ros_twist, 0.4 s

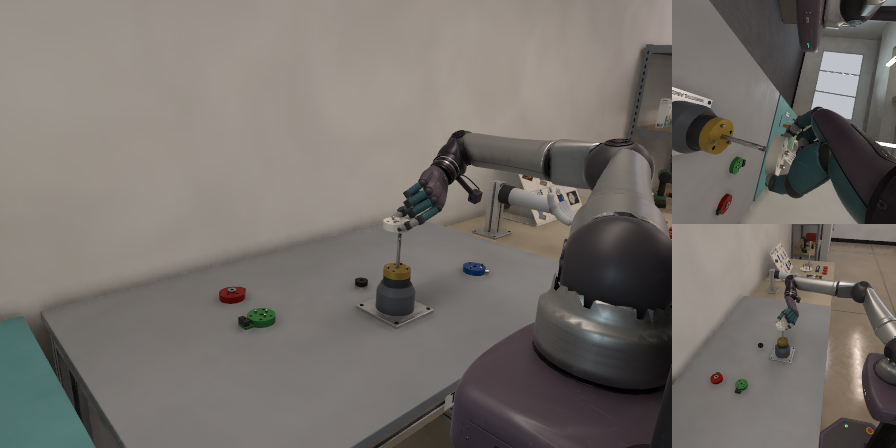R 531 -208 203, 48 64 -60, -80 60 -1, 35, tips 15 12 124, 15 79 125, 6 45 63, -10 42 56, -22 42 51. Base. Camera -103 546 500, 71 -64 -30, -67 -75 3

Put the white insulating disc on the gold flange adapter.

twist: {linear: {x: -0.001, y: -0.001, z: -0.003}, angular: {x: 0.00, y: 0.01, z: 0.02}}
gripper: {position: 0.020}
thumb: {thumb_x: -0.001, thumb_y: 0.003, thumb_z: 0.000}
index: {index_x: 0.000, index_y: 0.000, index_z: 0.000}
middle: {middle_x: 0.000, middle_y: 0.000, middle_z: 0.000}
ring: {ring_x: 0.001, ring_y: 0.003, ring_z: -0.001}
little: {little_x: 0.000, little_y: 0.000, little_z: 0.000}
cmd_vel: {linear: {x: 0.000, y: 0.000}, angular: {z: 0.000}}
